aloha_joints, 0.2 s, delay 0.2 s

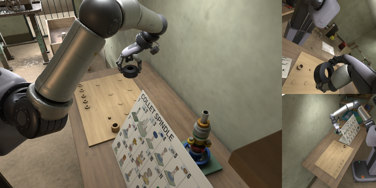R joints 150 21 4 88 12 -82 -123, 445 -169 312, 0 1 -100, -44 90 1, 53, tips 12 5 105, 20 71 105, 6 71 105, -8 36 47. Torso joints 845. Base. Camera -101 -566 730, 66 42 -62, 53 -85 -1
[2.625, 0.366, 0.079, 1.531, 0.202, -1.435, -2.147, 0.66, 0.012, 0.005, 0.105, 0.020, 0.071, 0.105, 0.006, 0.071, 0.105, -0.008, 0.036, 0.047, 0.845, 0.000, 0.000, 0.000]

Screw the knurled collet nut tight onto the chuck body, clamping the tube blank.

[2.630, 0.445, -0.127, 1.237, 0.310, -1.494, -1.876, 0.48, 0.014, 0.019, 0.104, 0.020, 0.064, 0.105, 0.006, 0.064, 0.103, -0.008, 0.036, 0.046, 0.846, 0.000, 0.000, 0.000]
